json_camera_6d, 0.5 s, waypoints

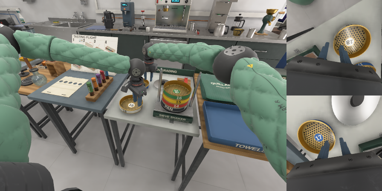R 37 -121 913, 0 79 62, 91 25 -32, 34. L -33 36 712, 0 78 62, -59 -50 63, 34. Camera 552, 0 -79 -62
{"right": {"position": [0.037, -0.121, 0.913], "rotation": [0.408, -0.562, 0.719, 0.913, 0.255, -0.319], "gripper": 0.034}, "left": {"position": [-0.033, 0.036, 0.712], "rotation": [-0.806, 0.368, -0.465, -0.593, -0.499, 0.632], "gripper": 0.034}}

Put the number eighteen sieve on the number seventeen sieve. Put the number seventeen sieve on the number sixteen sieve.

{"right": {"position": [0.037, -0.072, 0.951], "rotation": [0.409, -0.561, 0.720, 0.913, 0.250, -0.323], "gripper": 0.034}, "left": {"position": [-0.034, 0.085, 0.748], "rotation": [-0.810, 0.359, -0.465, -0.587, -0.503, 0.635], "gripper": 0.034}}
